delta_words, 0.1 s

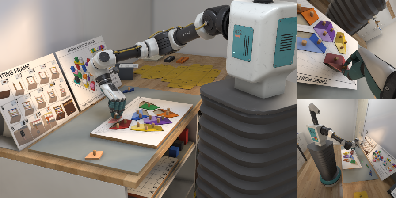R -136 634 1528, -9 99 -8, 81 2 -59, 2, tips 15 35 124, 16 57 125, 7 45 63, -10 42 56, -22 42 51. Base. Camera 1567, 0 34 94, 100 0 0

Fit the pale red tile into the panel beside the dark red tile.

R down 14 near 1 tipaway 0 close 1t500507498i501493497m500500500r500500500l500500500 B500500500
